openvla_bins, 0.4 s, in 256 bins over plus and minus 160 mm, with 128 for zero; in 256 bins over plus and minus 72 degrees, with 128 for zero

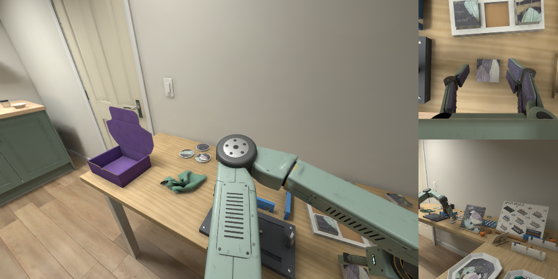R 396 328 388, 18 61 77, 91 19 -36, 76. Base. Camera 526, 0 -88 -47

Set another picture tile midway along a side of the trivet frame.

128 131 129 128 129 129 162 128 128 128
